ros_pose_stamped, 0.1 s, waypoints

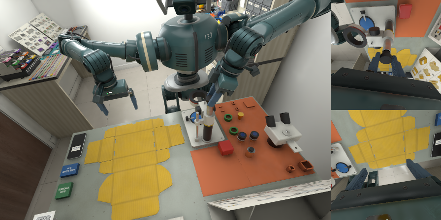R 320 -358 246, 0 0 -100, 0 -100 0, 110. L 395 -18 273, -9 -33 -94, 97 -26 0, 32. Base. Camera 775 -187 667, -69 0 -73, 15 98 -14
right_pose: {position: {x: 0.3197, y: -0.3581, z: 0.2460}, orientation: {x: -1.000, y: 0.000, z: 0.000, w: 0.000}}
right_gripper: {position: 0.1100}
left_pose: {position: {x: 0.3945, y: -0.0185, z: 0.2727}, orientation: {x: 0.782, y: 0.598, z: -0.138, w: 0.108}}
left_gripper: {position: 0.0319}
base: {forward: 0.0000, left: 0.0000, turn_left: 0.000}

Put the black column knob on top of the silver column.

right_pose: {position: {x: 0.3199, y: -0.3581, z: 0.2459}, orientation: {x: -1.000, y: 0.000, z: 0.000, w: 0.000}}
left_pose: {position: {x: 0.3948, y: -0.0186, z: 0.2710}, orientation: {x: 0.785, y: 0.595, z: -0.139, w: 0.107}}
left_gripper: {position: 0.0389}
base: {forward: -0.0001, left: -0.0001, turn_left: 0.000}
